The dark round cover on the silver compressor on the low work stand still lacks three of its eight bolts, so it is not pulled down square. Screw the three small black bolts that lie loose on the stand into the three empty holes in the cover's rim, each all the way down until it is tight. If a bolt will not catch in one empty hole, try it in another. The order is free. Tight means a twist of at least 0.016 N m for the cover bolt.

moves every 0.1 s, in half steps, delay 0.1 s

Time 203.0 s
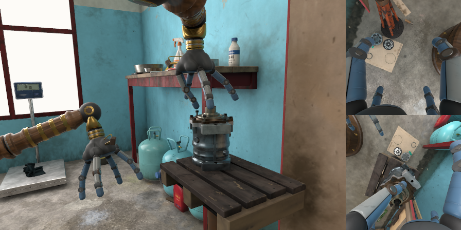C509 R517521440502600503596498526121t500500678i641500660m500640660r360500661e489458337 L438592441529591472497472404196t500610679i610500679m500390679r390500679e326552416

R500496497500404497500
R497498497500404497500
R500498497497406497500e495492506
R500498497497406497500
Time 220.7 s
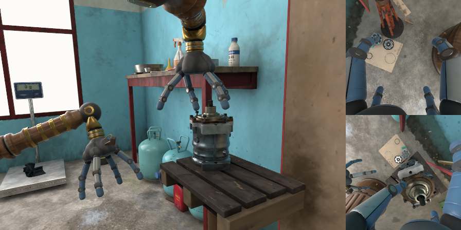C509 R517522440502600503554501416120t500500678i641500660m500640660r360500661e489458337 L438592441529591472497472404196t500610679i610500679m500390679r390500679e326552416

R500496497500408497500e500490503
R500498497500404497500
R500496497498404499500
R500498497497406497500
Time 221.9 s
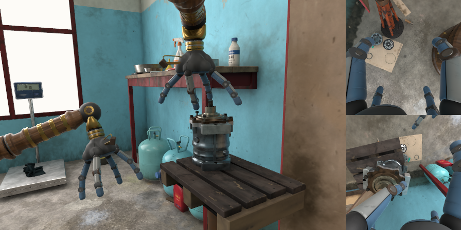C509 R517522440502600503548497588121t500500678i641500660m500640660r360500661e490453337 L438592441529591472497472404196t500610679i610500679m500390679r390500679e326552416

R497498497498404496500
R498496499500404497500
R500498497498406499500e495498509
R500500497498406496500
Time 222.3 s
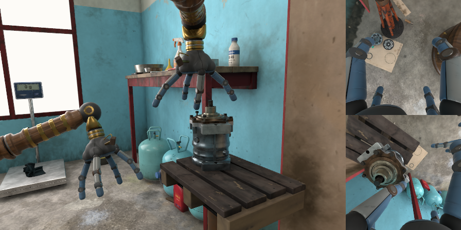C509 R517521440501600503468498595121t500500678i641500660m500640660r360500661e490452337 L438592441529591472497472404196t500610679i610500679m500390679r390500679e327552416

R498498499498406496500e496494507
R498498499500406497500
R500496497500404497500
R498498496498406496500e498496509
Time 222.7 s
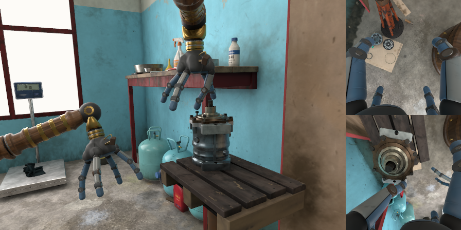C509 R517521440502600503413500549121t500500678i641500660m500640660r360500661e490451337 L438592441529591472497472404196t500610679i610500679m500390679r390500679e326552416

R500498497497408497500
R500496497498408499500
R498500496500410497500e500500503
R500500497500410497500
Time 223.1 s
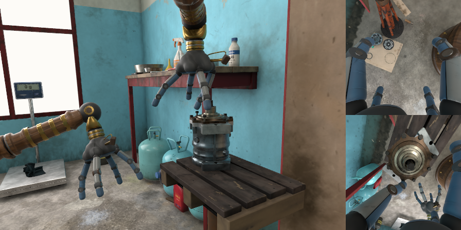C509 R517521440501600502402502479121t500500678i641500660m500640660r360500661e490451337 L438592441529591472497472404196t500610679i610500679m500390679r390500679e326551416

R498500499500426497500
R498508499501464498500
R500512497500510500500e496504505
R500506497502554501500e498500506
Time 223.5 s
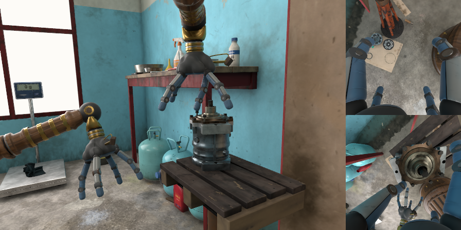C509 R517522440502600503419503441121t500500678i641500660m500640660r360500661e490451336 L438592441529591472497472404196t500610679i610500679m500390679r390500679e326551416

R498506496500584503500 Le499498507
R498506496502594504500
R500506497502594504500
R498506496500594503500
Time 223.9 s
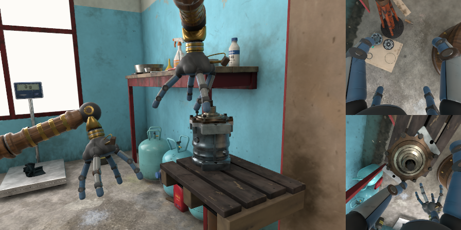C509 R518523440502600503400502499119t500502677i641500660m500640660r360500661e490451337 L438592441529591472497472404196t500610679i610500679m500390679r390500679e326551417

R498504496500596503500e495506509
R497504497502596501500
R497504497503596503500
R497504497502598504500e495510506
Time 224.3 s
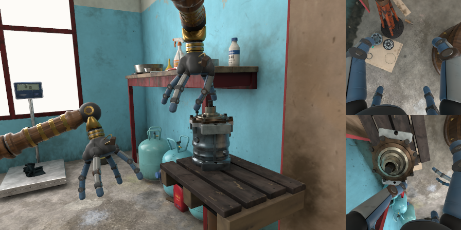C509 R518523440503600503424500565118t500503677i641500660m500640660r360500661e490452337 L438592441529591472497472404196t500610679i610500679m500390679r390500679e326552417

R498504496502598504500
R497504497500596503500e495502503
R497504497502596504500
R497504497502598504500
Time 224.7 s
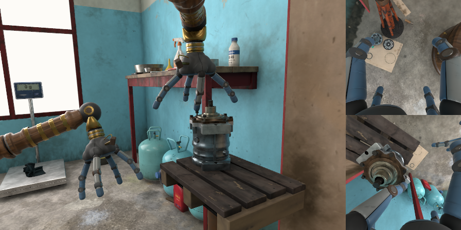C509 R518523440502600502487498599118t500503677i641500660m500640660r360500661e490453337 L438592441529591472497472404196t500610679i610500679m500390679r390500679e326551417

R497504497502598504500e496510505
R498504499502596501500
R498504499502596501500
R498504499502596504500e495508506
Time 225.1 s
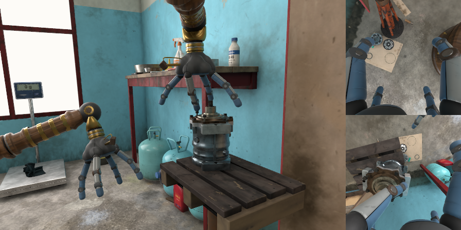C509 R518523440502600502557497582118t500503677i641500660m500640660r360500661e490454337 L438592441529591472497472404196t500610679i610500679m500390679r390500679e326551417

R498504496502598504500
R498504496503598503500
R500504497503596503500e499506502
R500502497502596504500
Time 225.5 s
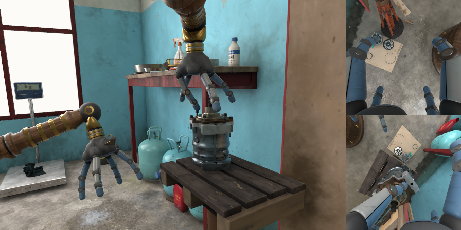C509 R517523440502600503597498523117t500504676i641500660m500640660r360500661e490456337 L438592441529591472497472404196t500610679i610500679m500390679r390500679e326552417

R498502496500598503500
R497504497500598503500e489530509
R497504497503596503500
R497502497503596503500
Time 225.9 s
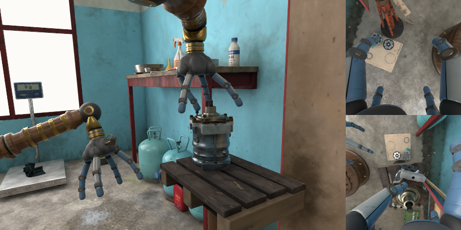C509 R517523440501600503588500452116t500504676i641500660m500640660r360500661e489458338 L438592441529591472497472404196t500610679i610500679m500390679r390500679e326552417

R500502497502594501500
R497504497502564501500
R497504497500526500500
hold
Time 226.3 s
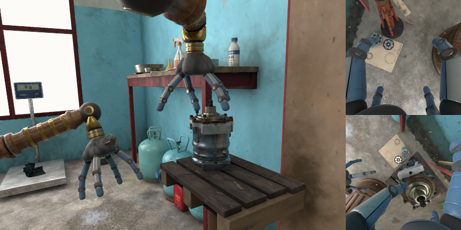C509 R517523440502600503549502413117t500504677i641500660m500640660r360500661e489462337 L438592441529591472497472404196t500610679i610500679m500390679r390500679e326552417

hold
R500496497e499492502
R500490497500494500500e500486503
R500490497500460500500e502482501
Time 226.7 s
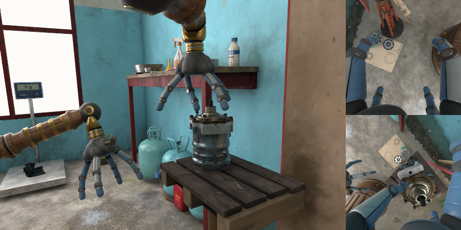C509 R518523440502600503549501413119t500502678i641500660m500640660r360500661e489461338 L438592441529591472497472404196t500610679i610500679m500390679r390500679e326552417

R498492496498424499500e500486503
R498496496498408499500e499490502
R498498499500404497500
R500498500500404497500e499490504
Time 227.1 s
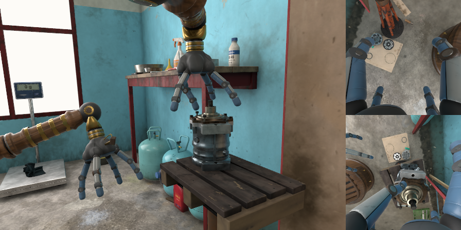C509 R517522440502600503588500453120t500500678i641500660m500640660r360500661e489458337 L438592441529591472497472404196t500610679i610500679m500390679r390500679e326551417

R498498499498406499500
R500496497497406497500
R498498496498404496500e499494504
R498498496500404497500
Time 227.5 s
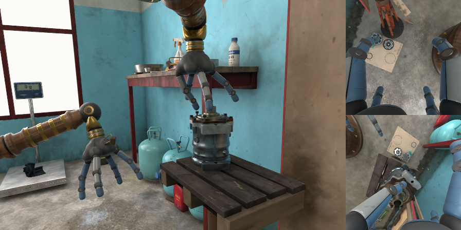C509 R517522440502600502597498525121t500500678i641500660m500640660r360500661e489456337 L438592441529591472497472404196t500610679i610500679m500390679r390500679e326552417

R500498497498406499500
R500498500498406499500e495490509
R498498499500406497500
R500496497498406496500
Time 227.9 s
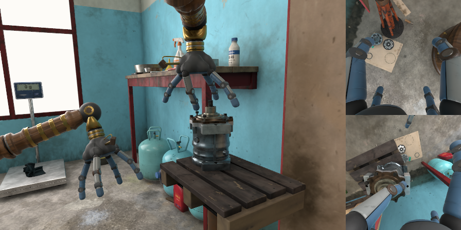C509 R517522440501600503555497583121t500500678i641500660m500640660r360500661e490455337 L438592441529591472497472404196t500610679i610500679m500390679r390500679e326552417

R500498497498406496500
R498498499498404496500e496496507
R498500496497404497500
R500498497498406499500e496494507
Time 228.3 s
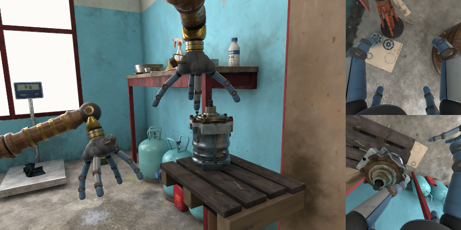C509 R517522440502600502485498599121t500500678i641500660m500640660r360500661e490454337 L438592441529591472497472404196t500610679i610500679m500390679r390500679e326551417

R498500499498406499500
R498496499500406497500
R498496499500406497500e497496503
R500498497498406496500
